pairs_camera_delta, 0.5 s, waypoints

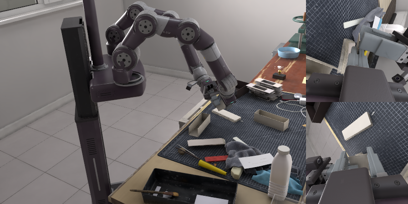R 348 2 1518, 18 37 91, 39 82 -41, 44. L 308 9 1530, 39 82 -42, -5 -43 -90, 4. Camera 858, -7 -89 -45

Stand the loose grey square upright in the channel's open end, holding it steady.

R: position x=+0 y=+0 z=+0 rotation rx=+0.0 ry=+0.0 rz=-0.1 grip=+12 | L: position x=+0 y=+0 z=+0 rotation rx=+0.5 ry=-0.2 rz=-0.6 grip=-3
